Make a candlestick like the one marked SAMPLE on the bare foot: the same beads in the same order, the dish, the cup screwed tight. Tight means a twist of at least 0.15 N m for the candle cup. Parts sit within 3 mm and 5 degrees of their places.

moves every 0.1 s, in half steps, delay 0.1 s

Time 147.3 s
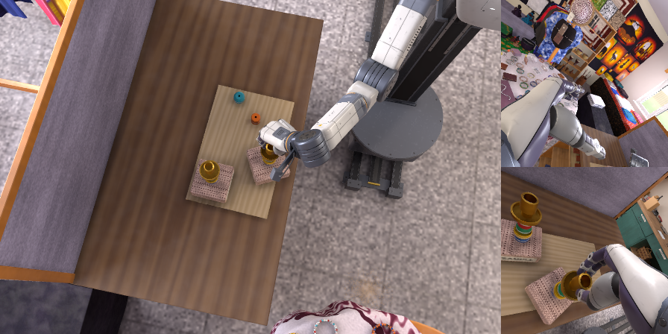C575 R517803350500600500429500570020t511529624i524564625m506565626r490543556l478542551e587782391 L653714313402520494494502600096t515512623i521394624m504394625r487393622l472396602e733779358

R500498500500494500500t500496500i500504500m500504500
R500488500t501491500i500509500m500509500r500499502l500499501
R500466500t503478500i500522500m500520500r500497503l500499503
R500446513t503482500i500517500m500517499r500498506l501498506
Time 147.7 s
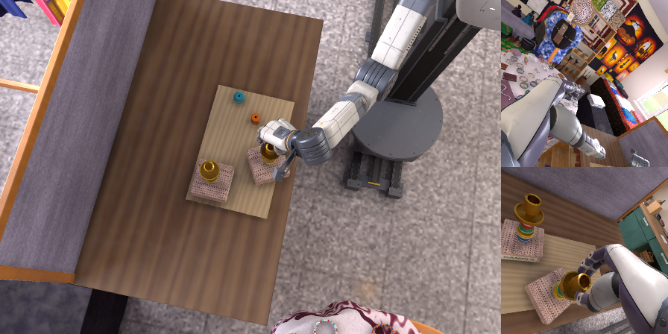C575 R517802350500600500427500568034t511522624i524571625m506571626r490542557l478541551e587783392 L653714313402520494494502600096t515512623i521394624m504394625r487393622l472396602e733779358

R499436538t503490500m500510499r500499505l500499504e497500501
R499442568i500501500e509512505
R501454592r500500502l500500502e519524511
R501468604r500500502e522530516
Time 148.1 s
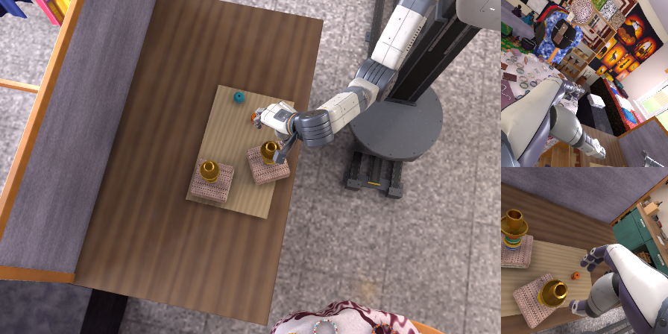C575 R517789362500600499427500568062t514508624i524585625m506585625r490541563l478540556e588784392 L653713313402520494494502600096t515512623i521394624m504394625r487393622l472396602e733779358

R499474604r500500502e517528517
R500478591r500500502l500500502e513520511
R499482568r500500502e515508501
R501490540e515500495
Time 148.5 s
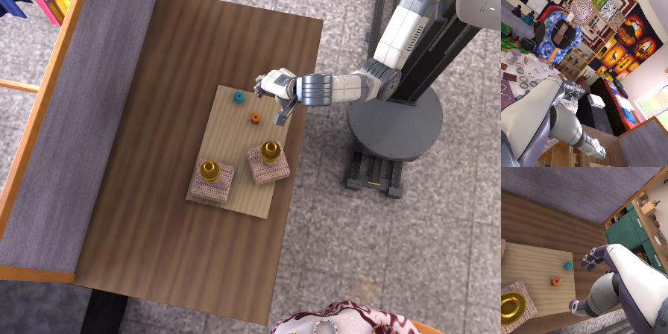C575 R517784380500600499427501568062t515508624i524585625m506585625r490540565l478540559e591788394 L653713313402520494494502600096t515512623i521394624m504394625r487393622l472396602e733779358

R500496517l501500501
hold
hold
Rl500499500
